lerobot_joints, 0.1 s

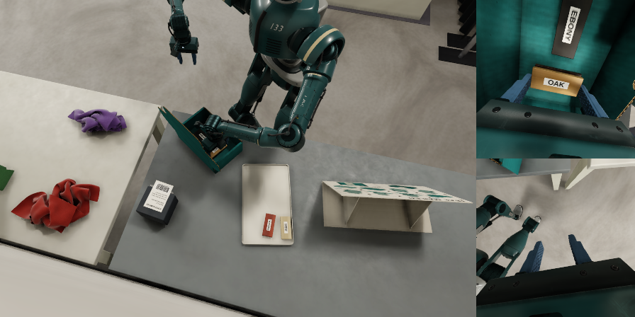R joints 48 63 -49 133 78 -104 17, 330 -248 182, 0 0 -100, 71 -70 0, 50. L joints 70 29 -95 90 73 -75 -22, 458 109 30, 0 -1 -100, -100 -8 0, 89. Torso joints 420. Base. Camera 776 662 1289, -26 -33 -91, -77 64 -1
{"right_j1.pos": 48.5, "right_j2.pos": 62.7, "right_j3.pos": -49.1, "right_j4.pos": 132.8, "right_j5.pos": 78.5, "right_j6.pos": -103.6, "right_j7.pos": 16.6, "right_grip.pos": 45, "left_j1.pos": 70.3, "left_j2.pos": 29.0, "left_j3.pos": -95.3, "left_j4.pos": 89.8, "left_j5.pos": 72.7, "left_j6.pos": -75.0, "left_j7.pos": -21.9, "left_grip.pos": 81, "t1.pos": 420.4, "forward.pos": 0.0, "left.pos": 0.0, "turn_left.pos": 0.0}

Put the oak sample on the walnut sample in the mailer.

{"right_j1.pos": 48.4, "right_j2.pos": 62.7, "right_j3.pos": -49.1, "right_j4.pos": 132.8, "right_j5.pos": 78.5, "right_j6.pos": -103.6, "right_j7.pos": 16.5, "right_grip.pos": 45, "left_j1.pos": 69.9, "left_j2.pos": 29.0, "left_j3.pos": -95.4, "left_j4.pos": 89.6, "left_j5.pos": 72.3, "left_j6.pos": -74.5, "left_j7.pos": -22.0, "left_grip.pos": 71, "t1.pos": 420.5, "forward.pos": 0.1, "left.pos": 0.0, "turn_left.pos": 0.0}
